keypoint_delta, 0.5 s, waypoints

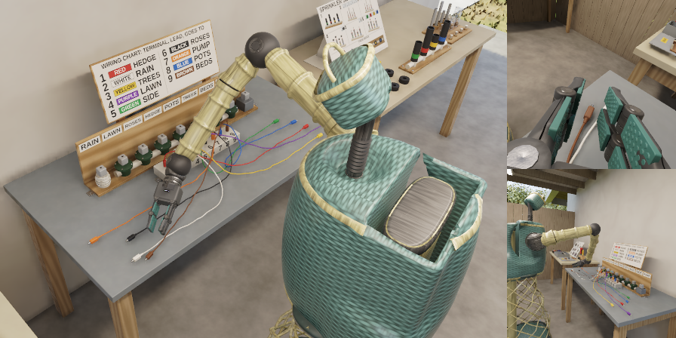R -255 1261 1160, -23 42 -88, -97 1 26, 28. Base. Camera 1355, 3 65 76, 100 -5 0

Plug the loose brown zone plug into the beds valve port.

R511555456442474500450473521 B500500500
